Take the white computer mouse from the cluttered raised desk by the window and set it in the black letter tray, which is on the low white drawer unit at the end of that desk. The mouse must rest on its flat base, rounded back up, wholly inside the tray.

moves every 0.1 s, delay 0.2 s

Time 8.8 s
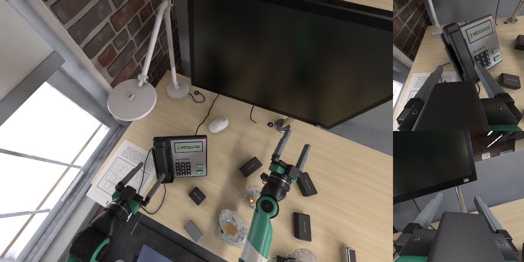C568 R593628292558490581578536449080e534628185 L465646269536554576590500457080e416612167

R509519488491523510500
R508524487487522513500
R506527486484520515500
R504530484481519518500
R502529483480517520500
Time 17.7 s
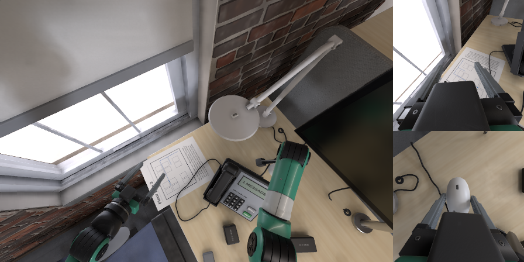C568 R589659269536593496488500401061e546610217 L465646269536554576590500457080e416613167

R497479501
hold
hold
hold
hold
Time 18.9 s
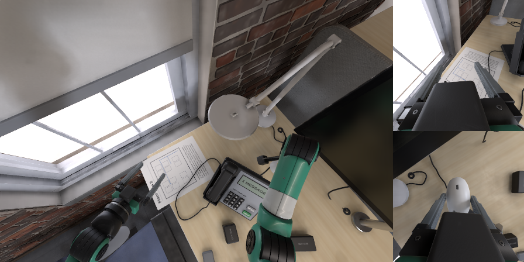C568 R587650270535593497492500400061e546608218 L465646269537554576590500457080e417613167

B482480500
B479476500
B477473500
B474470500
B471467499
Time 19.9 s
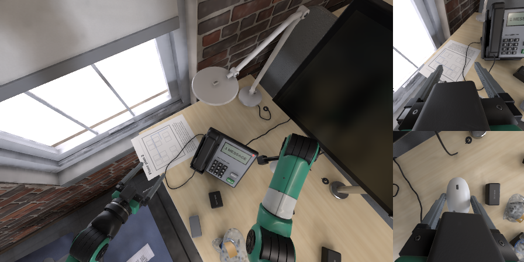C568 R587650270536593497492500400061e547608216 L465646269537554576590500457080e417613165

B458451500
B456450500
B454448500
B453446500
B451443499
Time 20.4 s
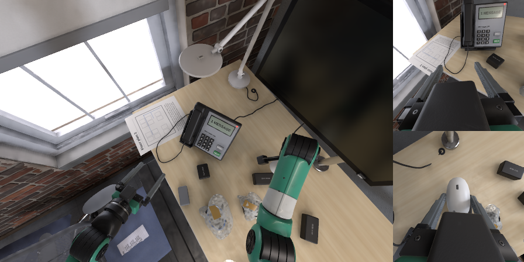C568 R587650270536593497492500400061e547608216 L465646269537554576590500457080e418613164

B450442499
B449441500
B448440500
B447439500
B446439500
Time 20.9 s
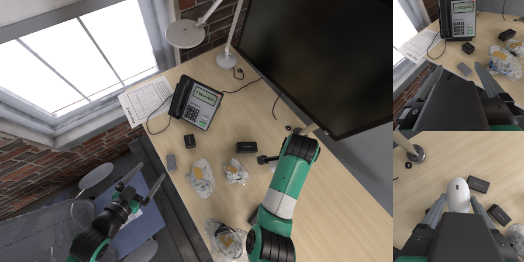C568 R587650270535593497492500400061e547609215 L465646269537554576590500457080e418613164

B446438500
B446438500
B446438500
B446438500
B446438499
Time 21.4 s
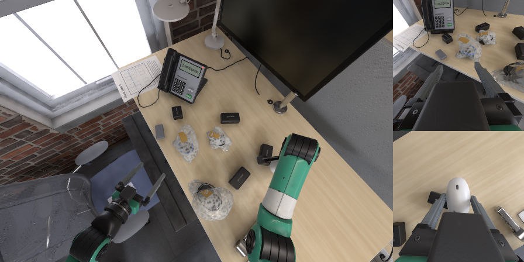C568 R587650270536593497492500400061e547608215 L465646269537554576590500457080e418613164

B446438499
B447439500
B448440500
B449442500
B450443500
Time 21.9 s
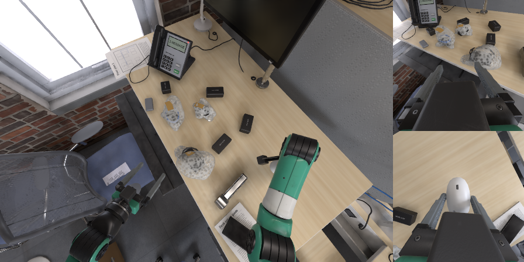C568 R587650270535593497492500400061e547608215 L465646269537554576590500457080e418612164

B452444500
B453446500
B454448499
B456450500
B458451500
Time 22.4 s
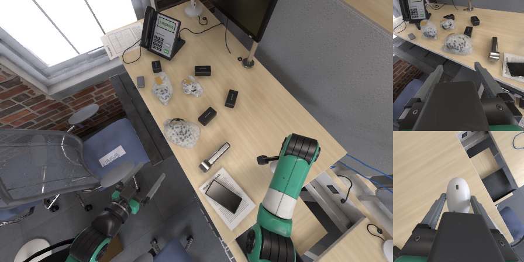C568 R587650270536593497492500400061e547608216 L465646269537554576590500457080e418613164

B460454500
B462456499
B465459500
B467462500
B469465500
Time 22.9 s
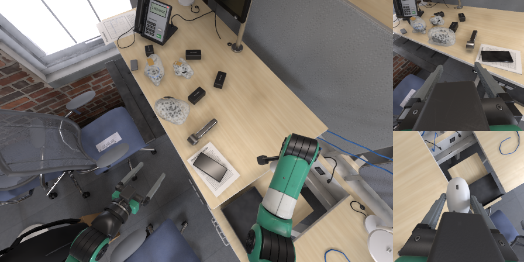C568 R587650270535593497492500400061e547608217 L465646269537554576590500457080e418612165

B472468500
B475471500
B477474500
B480477500
B483480500
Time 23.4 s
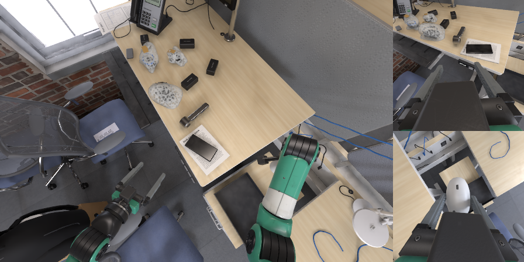C568 R587650270535593497492500400061e546608217 L465646269537554576590500457080e417612166

B486484500
B489488500
B492491500
B495494500
hold
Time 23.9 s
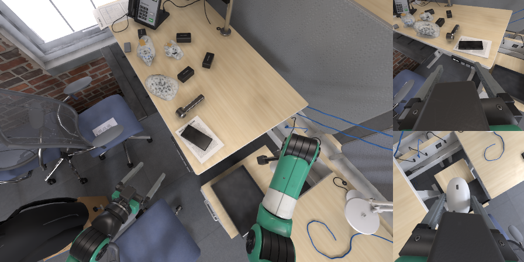C568 R587650270535593497492500400061e546608219 L465646269537554576590500457080e417612167

hold
hold
hold
hold
R500501500 L500501500
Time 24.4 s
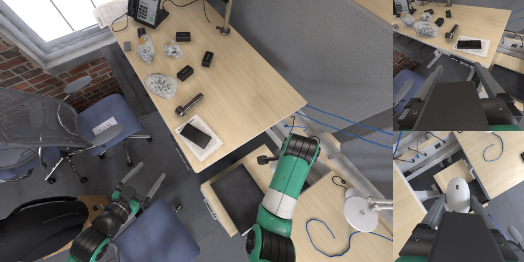C568 R587650270535593497492500400061e546608219 L465646269537554576590500457080e416612167

R500505500e500505500 L500505500e500505500
R500511500e500511500 L500511500e500511500
R500517500e500518500 L500518500e500519500
R500523500e500523500 L500523500e500523500
R500528500e500526499 L500528500e500525500
R500530500e500527499 L500530500e500526500
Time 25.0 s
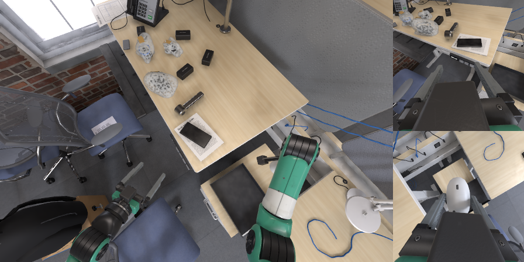C568 R587650270535593497492500400061e546609219 L465646269537554576590500457080e416613167

R500530500e500527499 L500530500e500526500
R500528500e500527500 L500528500e500526500
R500527500e500526500 L500527500e500526500
R500526500e500526500 L500526500e500526500
R500525500e500526500 L500525500e500526500
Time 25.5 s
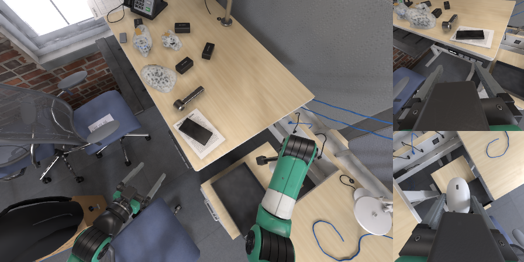C568 R587652270535593497492500400061e546609218 L465648269537554576590500457080e416613167

R500525500e500526500 L500526500e500526500
R500526500e500526500 L500526500e500526500
R500525500e500526500 L500526500e500526500
R500526500e500526500 L500526500e500526500
R500525500e500526500 L500526500e500526500
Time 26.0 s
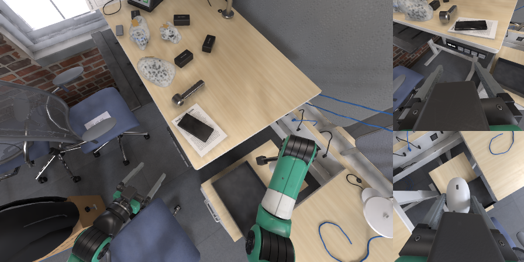C568 R587652270535593497492500400061e546609218 L465648269537554576590500457080e416613167

R500525500e500526500 L500525500e500526500
R500526500e500526500 L500526500e500526500
R500525500e500526500 L500525500e500526500
R500526500e500526500 L500526500e500526500
R500525500e500526500 L500525500e500526500
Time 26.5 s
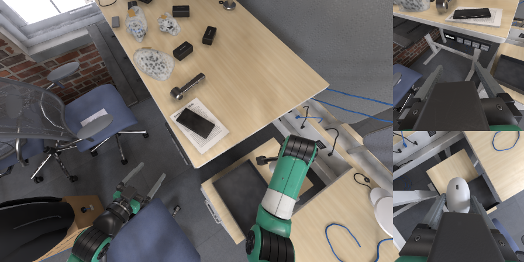C568 R587652270536593497492500400061e546609218 L465648269537554576590500457080e416612167

R500526500e500526500 L500526500e500526500
R500525500e500526500 L500525500e500526500
R500523500e500525501 L500524500e500526500
R500519500e501524502 L500519500e500526500
R500513500e501518502 L500514500e500520500
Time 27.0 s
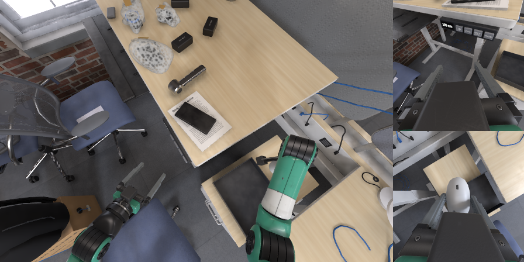C568 R587651270535593497492500400061e546609218 L465648269537554576590500457080e416612167

hold
hold
hold
hold
hold
R498509494
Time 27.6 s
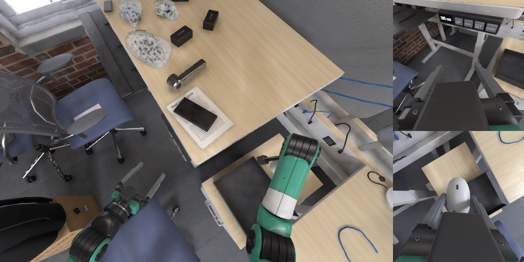C568 R587650270535593497492500400061e546608219 L465646269537554576590500457080e416612167

R497519487
R494533477
R492542470
R491547466
R491548465
R491548465
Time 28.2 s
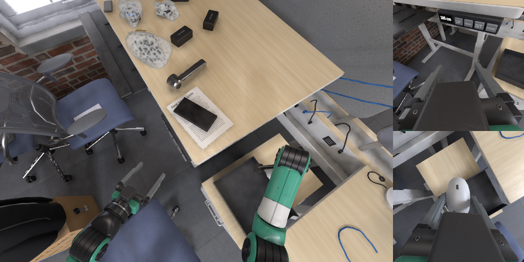C568 R585661263536593497492500400061e542618208 L465646269537554576590500457080e417613167

R491548466
R491549468
R492551470
R494553475
R495555479
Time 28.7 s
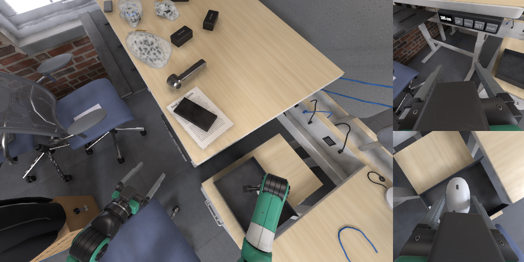C568 R581682248536593497492500400061e537626193 L465646269537554576590500457080e417613167

R496556484
R497556489
R498551494
R499542498
R499532501
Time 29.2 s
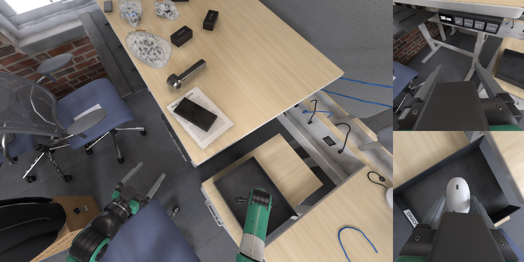C568 R579706240536593497492500400061e536627191 L465646269537554576590500457080e417612167

R499524500
R500516500
R500510500
R500506501
R500504500
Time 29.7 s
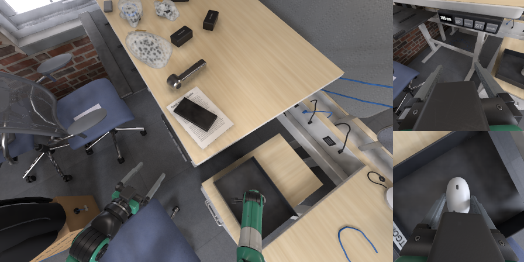C568 R579719240536593497492500400061e539624197 L465646269537554576590500457080e417612167

R500503499500500500500
hold
hold
R500500500500500500500
hold
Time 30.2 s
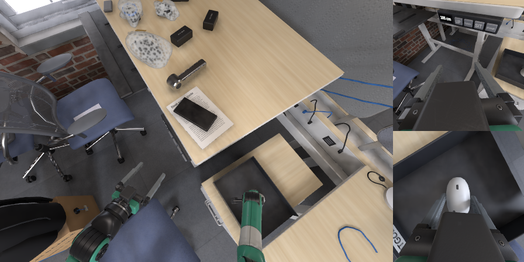C568 R579720240536593498492501400061e539624197 L465646269537554576590500457080e417612167

hold
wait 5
R500500500500500500519
hold
hold
hold
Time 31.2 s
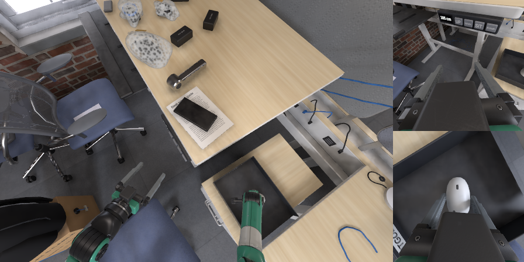C568 R579720240536593499492501400061e539624197 L465646269537554576590500457080e417612167

hold
R499496500499500500500
R499490499
R498477500
R496462500
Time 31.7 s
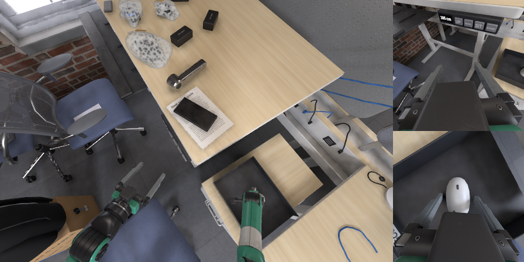C568 R579719240536593498492501400080e538625196 L465646269537554576590500457080e417612167

R493451500
R491446500
R489449500
R490454501
R492467500
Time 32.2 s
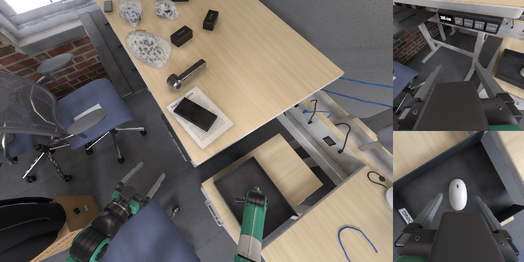C568 R577701240536593498492501400080e534628186 L465646269537554576590500457080e417612167

R495482500
hold
hold
hold
hold
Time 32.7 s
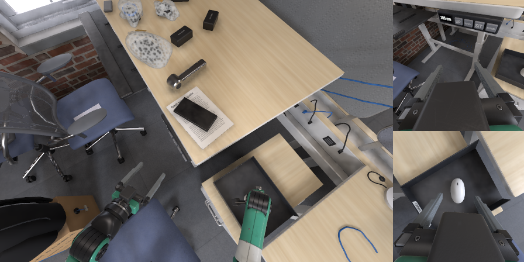C568 R574690240536593498492501400080e533629185 L465646269537554576590500457080e417612167

hold
hold
hold
hold
hold
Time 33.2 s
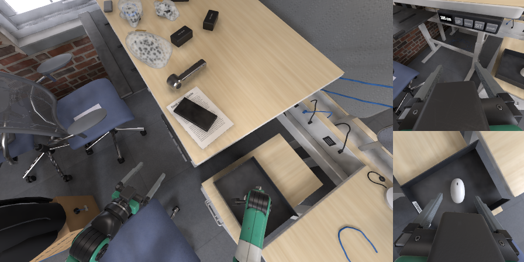C568 R574690240536593498492501400080e533629185 L465646269537554576590500457080e417612167

hold
hold
hold
hold
hold
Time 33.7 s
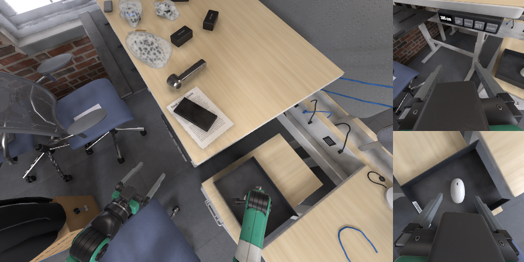C568 R574690240536593498492501400080e533629185 L465646269537554576590500457080e417612167

done
